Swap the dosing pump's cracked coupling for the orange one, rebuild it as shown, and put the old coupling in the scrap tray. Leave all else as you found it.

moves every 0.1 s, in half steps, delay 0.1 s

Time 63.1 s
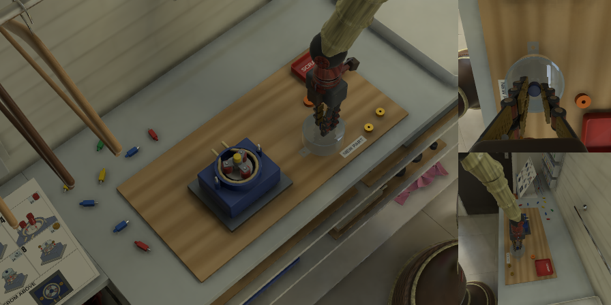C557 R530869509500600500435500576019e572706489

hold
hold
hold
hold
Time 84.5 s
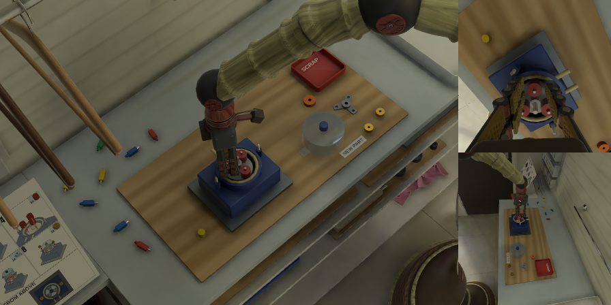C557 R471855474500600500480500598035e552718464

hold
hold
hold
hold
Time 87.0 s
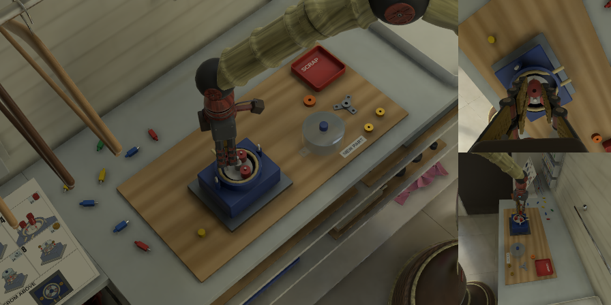C557 R471845474499600500480500598022e555711463

R522482582
R527508599
R527520599
R526530595
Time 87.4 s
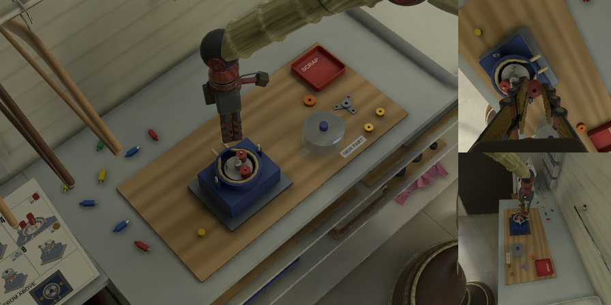C557 R475840489500600499480501598022e558708471

R526536591
R525546585
R524556579
R521566572
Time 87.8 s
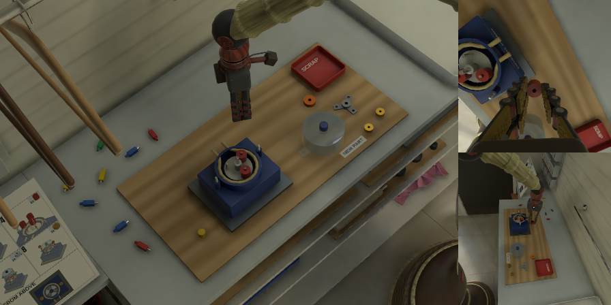C557 R480849509500600499480501598022e558713482

R517576562
R515582544
R510582527
R506566511
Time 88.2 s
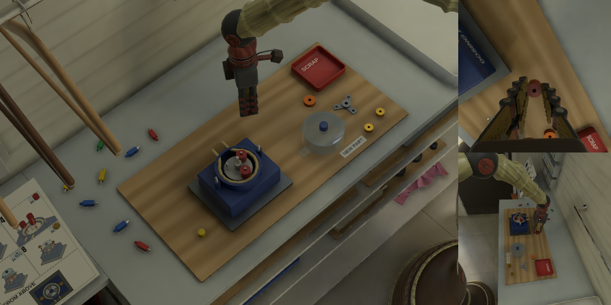C557 R483865522501600499480501598022e555726491

R504548501
R502528498
R504516497
hold
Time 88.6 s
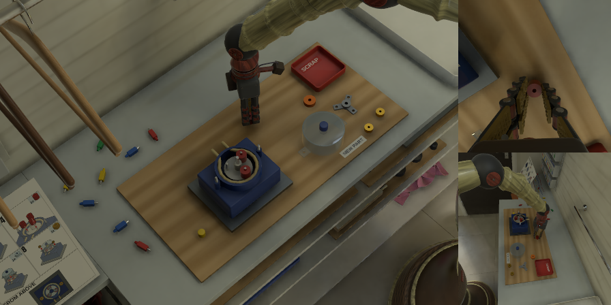C557 R483877524500600500480500598022e553734493

hold
R502498500500500500512
hold
hold
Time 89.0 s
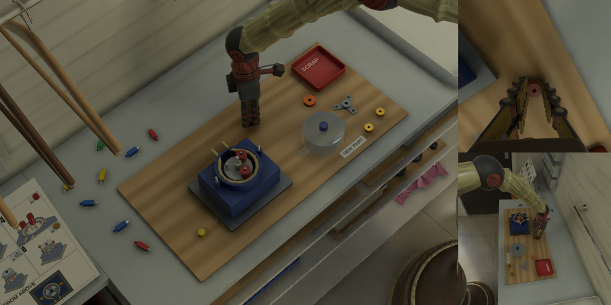C557 R483878524500600500480500598022e553735493

hold
hold
R504496499
hold
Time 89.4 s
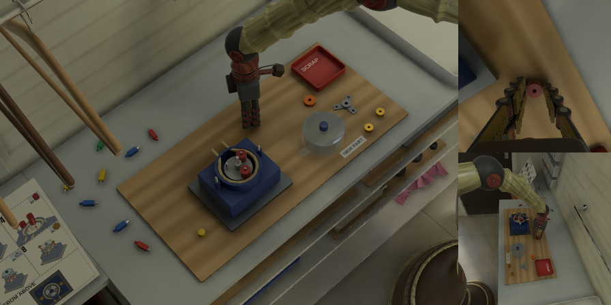C557 R483879523500600500480500598033e553735493

hold
hold
hold
R502470500500504500500
R501442496500512500500
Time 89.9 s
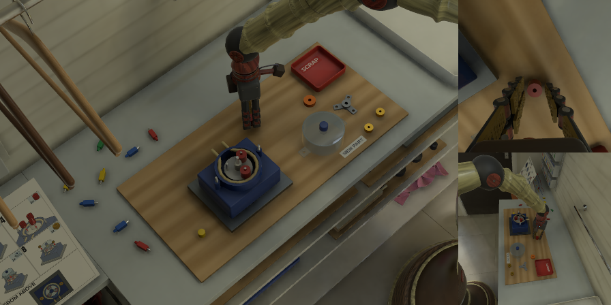C557 R484878523500600500480500598034e553735493

R502420486500522502500
R504422473500530500500
R500424462500534500500
R499432452500536500500
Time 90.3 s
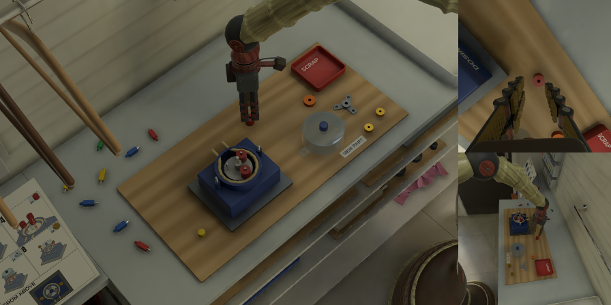C557 R484865520499600500494500600034e556724490

R499440441500536498500
R502446435500536498500
R502450431500536500500
R502454429498536500500
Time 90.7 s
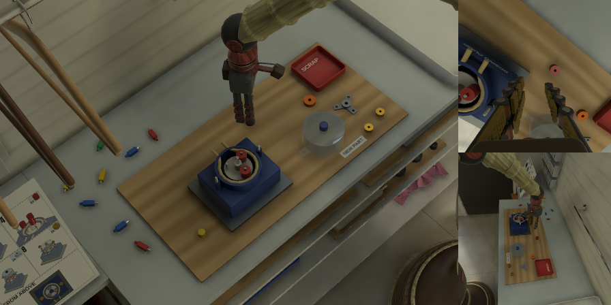C557 R483852508500600501521499598034e559713482

R501460425498536500500
R501466425498536498500
R501472423500534498500
R500476421500534500500
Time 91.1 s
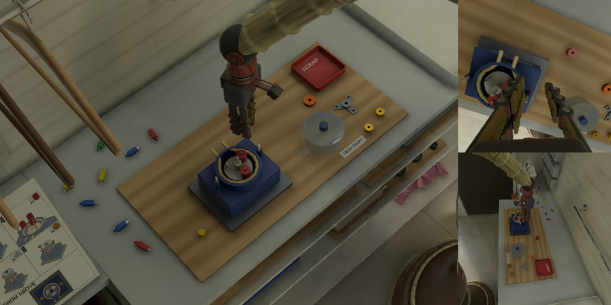C557 R483844492499600500546500589034e561706473

R502484419500536500500
R501490423498534500500
R501504441498528500500
R502514461498522500500
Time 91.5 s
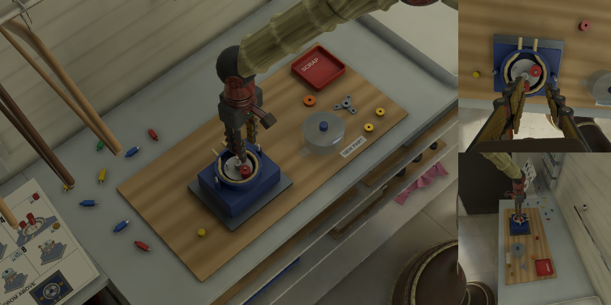C557 R482841475500600501567500574034e561703464

R503512479
R501500494500504500500
hold
R504496501
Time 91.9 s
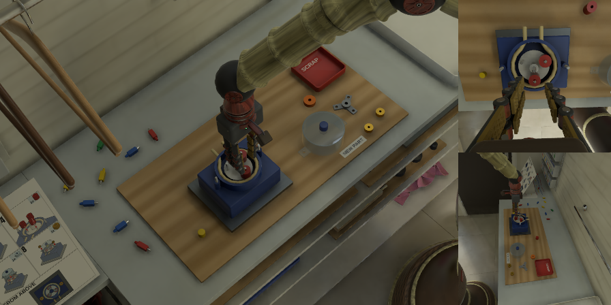C557 R482844470500600500575500567034e560704461

hold
hold
R502510500
R502524500
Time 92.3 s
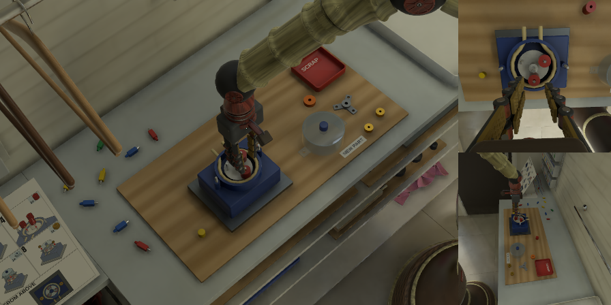C557 R482844470500600500575500567034e560704461

R502536500
R502538500
R502534502
R504528501
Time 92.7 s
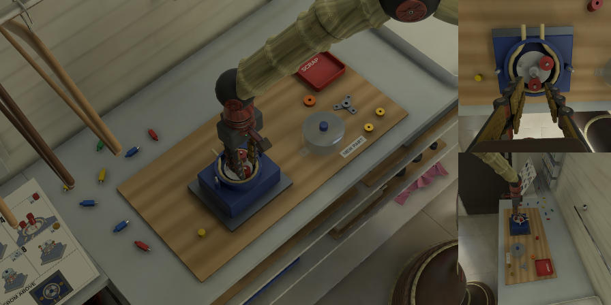C557 R482851470500600500575499567034e557709461

R504514499
R504502499
hold
hold
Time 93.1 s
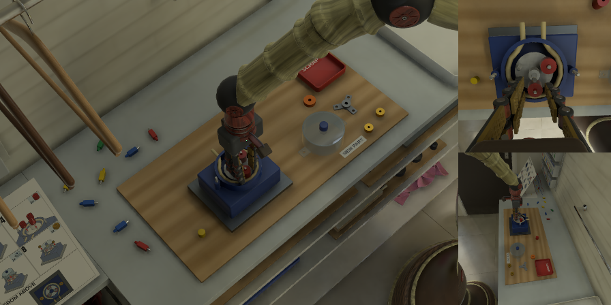C557 R482856470500600500575500567034e556711462

R504496499500500500483
hold
hold
R502496502
hold
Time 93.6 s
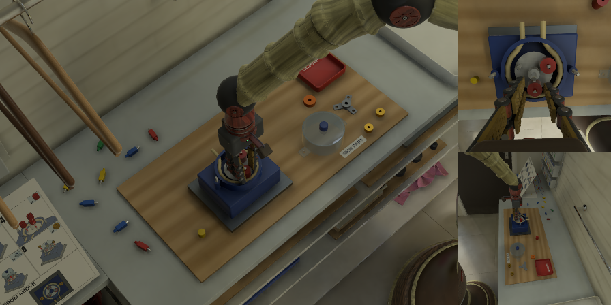C557 R482856470500600500575500567028e556711461

hold
hold
R502496500500500502492
hold
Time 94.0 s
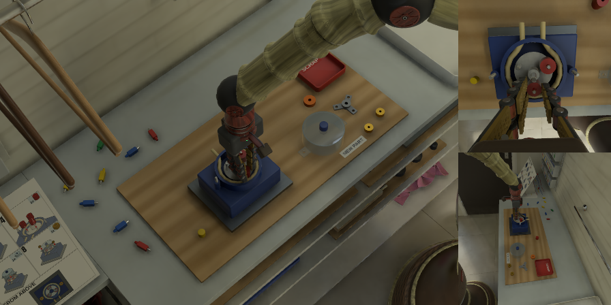C557 R482856470500600500575500567022e556712462

R504496499
hold
hold
hold
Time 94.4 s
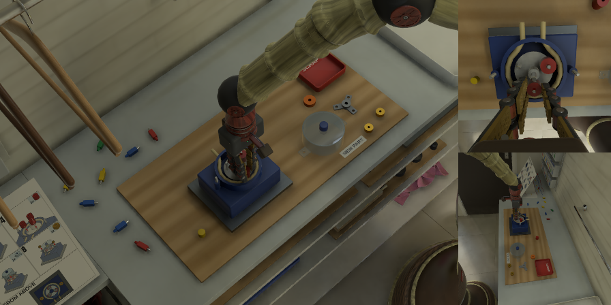C557 R482856470500600501575500567022e556711462

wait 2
R502480500
R502464500
R502454502
R504456501
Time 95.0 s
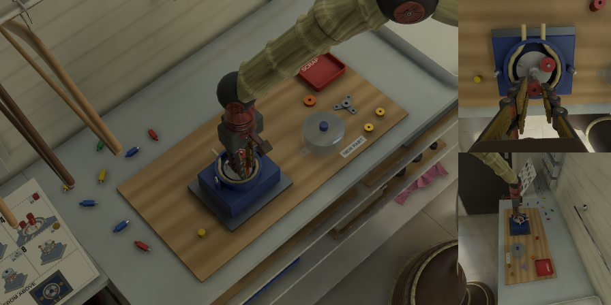C557 R482851470499600501575500567022e557709461

R501446506
R498440514
R491452548
R481474580
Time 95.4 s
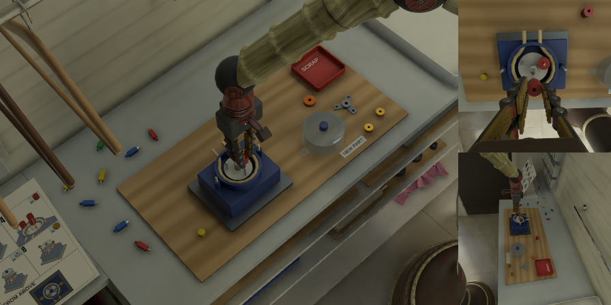C557 R481841472499600501575500567022e561703462

R476498597498500498500
R474512597
R477526592
R481536588
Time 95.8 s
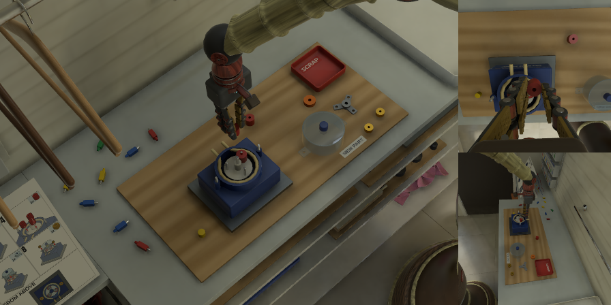C557 R476841492501600499575500567022e559708472

R481550580
R484562571
R488578556
R490584544
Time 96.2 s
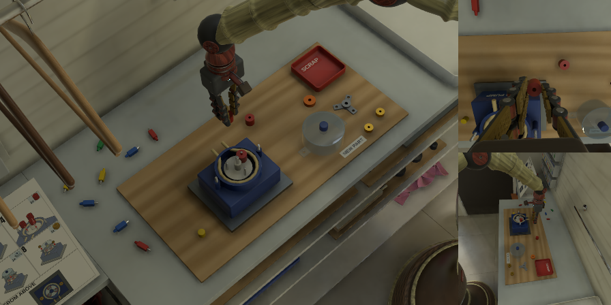C557 R471854509501600499575500567022e553721482

R494586527
R498582516
R503566506
R504546499
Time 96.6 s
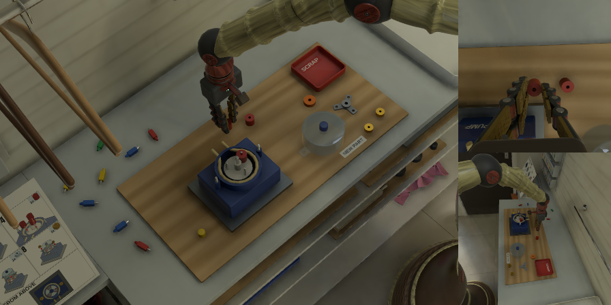C557 R470872515501600500575500567022e549737487

R502526498
R502514498
R502504500
hold
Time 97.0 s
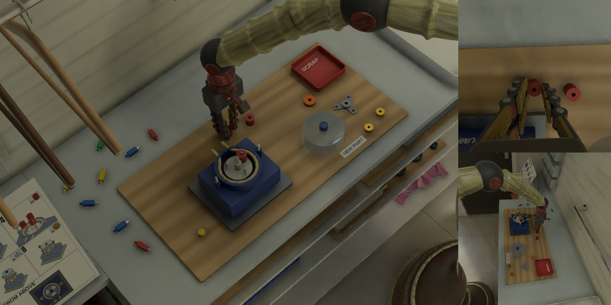C557 R470878515500600500575500567022e548742487

hold
R504498499500500500512
hold
hold
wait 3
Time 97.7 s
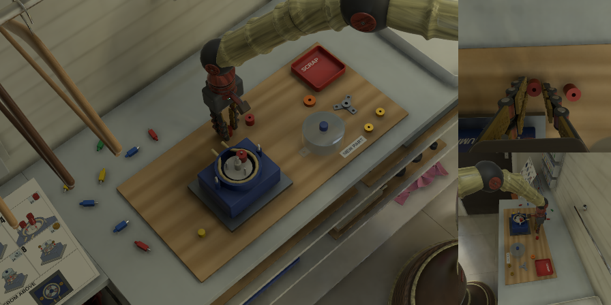C557 R470878515500600500575500567028e548743487

hold
hold
hold
hold
R504468499500508500500
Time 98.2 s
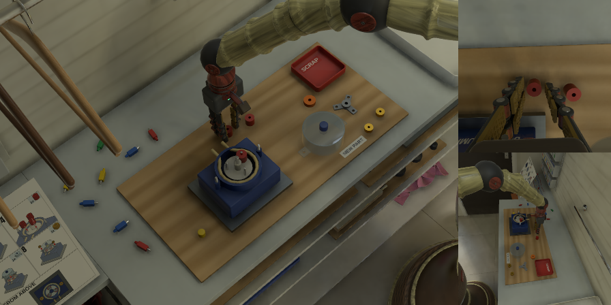C557 R470878515500600500575500567034e548743487

R504442497500516500500
R501424496500526502500
R506426489500534500500
R508428483500538500500
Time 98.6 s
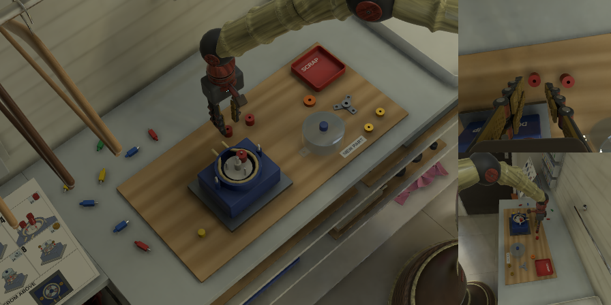C557 R470867514499600500583500555034e550735486

R510432474500540500500
R513438466500540498500
R514440459500540498500
R517448453500538498500
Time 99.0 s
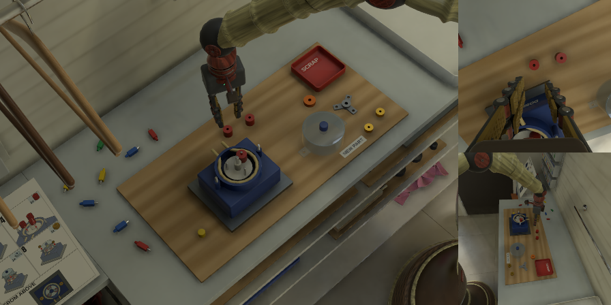C557 R472854508500600500596500529034e553723482

R518454447500538500500
R520462442500540500500
R521466438500540500500
R523476438498538498500
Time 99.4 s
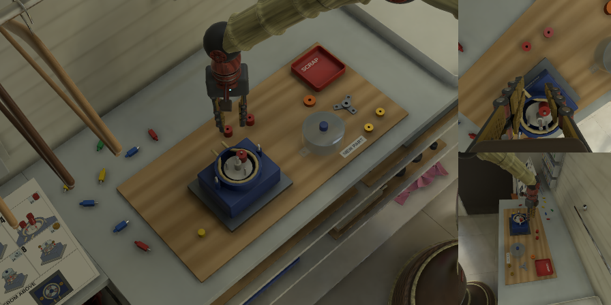C557 R475845496499600501600501500034e557713476

R521482436498538500500
R520494442500534500500
R517500453500530500500
R512504472498518498500
